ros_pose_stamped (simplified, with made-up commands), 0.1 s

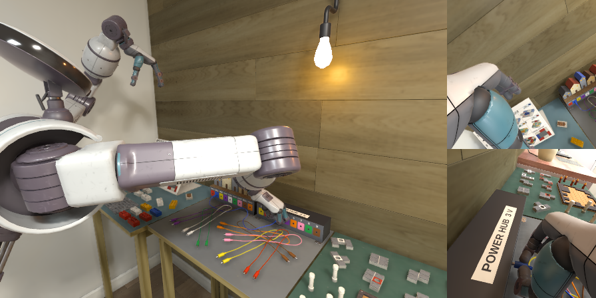R 797 -318 31, 32 -4 -95, -11 -99 0, 0, tips 23 45 133, 27 69 135, 9 56 79. L 543 251 647, 0 0 -100, -100 0 0, 119, tips 21 14 152, 30 -130 154, 6 -130 154. Base. Camera -18 -770 570, 71 67 -22, 69 -73 -2
right_pose: {position: {x: 0.7973, y: -0.3179, z: 0.0308}, orientation: {x: 0.985, y: -0.056, z: 0.162, w: 0.010}}
right_gripper: {position: 0.0000}
right_thumb: {thumb_x: 0.0226, thumb_y: 0.0445, thumb_z: 0.1328}
right_index: {index_x: 0.0273, index_y: 0.0686, index_z: 0.1353}
right_middle: {middle_x: 0.0089, middle_y: 0.0562, middle_z: 0.0786}
left_pose: {position: {x: 0.5425, y: 0.2512, z: 0.6471}, orientation: {x: -0.707, y: 0.707, z: -0.001, w: 0.000}}
left_gripper: {position: 0.1190}
left_thumb: {thumb_x: 0.0215, thumb_y: 0.0137, thumb_z: 0.1519}
left_index: {index_x: 0.0299, index_y: -0.1296, index_z: 0.1536}
left_middle: {middle_x: 0.0058, middle_y: -0.1301, middle_z: 0.1545}
base: {forward: 0.0000, left: 0.0000, turn_left: 0.000}

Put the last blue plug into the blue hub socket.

right_pose: {position: {x: 0.8034, y: -0.3169, z: 0.0308}, orientation: {x: 0.985, y: -0.056, z: 0.166, w: 0.010}}
right_gripper: {position: 0.0003}
right_thumb: {thumb_x: 0.0266, thumb_y: 0.0584, thumb_z: 0.1258}
right_index: {index_x: 0.0305, index_y: 0.0547, index_z: 0.1273}
right_middle: {middle_x: 0.0089, middle_y: 0.0562, middle_z: 0.0787}
left_pose: {position: {x: 0.5433, y: 0.2512, z: 0.6467}, orientation: {x: -0.707, y: 0.707, z: -0.001, w: 0.000}}
base: {forward: 0.0001, left: 0.0000, turn_left: 0.000}
